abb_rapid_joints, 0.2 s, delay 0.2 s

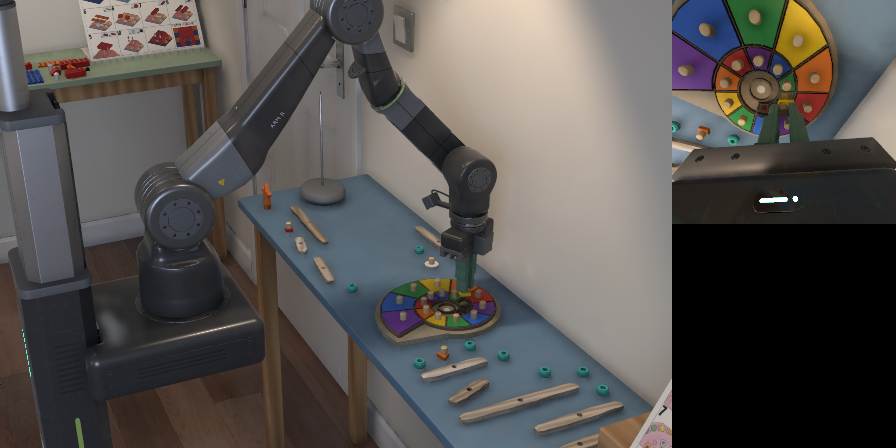R joints 3 52 85 0 43 59, 573 -97 60, 0 0 -100, 88 47 0, 11. Torso joints 481. Base. Camera -278 -1510 981, 35 83 -44, 92 -39 -2
MoveAbsJ [3.5,52.4,85.0,-0.2,42.6,58.9], vmax, fine, tool0;
g_MoveTo 10.8;
Set_torso [481.2];
Set_base [0.0,0.0,0.0];

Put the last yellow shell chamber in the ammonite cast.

MoveAbsJ [3.1,52.4,85.0,-0.4,42.7,59.3], vmax, fine, tool0;
g_MoveTo 0.0;
Set_base [-0.1,0.0,0.0];
